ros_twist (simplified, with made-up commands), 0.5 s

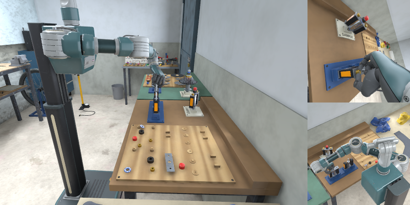R 444 179 106, -24 -25 -94, 71 -70 0, 0, tips 17 36 106, 19 59 108, 7 43 66, -10 40 59, -21 40 53. Base. Camera 499 -869 440, -6 92 -38, 100 7 1

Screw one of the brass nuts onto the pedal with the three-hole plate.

twist: {linear: {x: 0.000, y: -0.001, z: -0.001}, angular: {x: 0.00, y: 0.00, z: 0.08}}
gripper: {position: 0.000}
thumb: {thumb_x: 0.000, thumb_y: -0.010, thumb_z: 0.007}
index: {index_x: -0.002, index_y: 0.010, index_z: 0.006}
middle: {middle_x: 0.000, middle_y: 0.002, middle_z: -0.003}
ring: {ring_x: 0.000, ring_y: 0.002, ring_z: -0.002}
little: {little_x: -0.001, little_y: 0.002, little_z: -0.002}
cmd_vel: {linear: {x: 0.000, y: 0.000}, angular: {z: 0.000}}
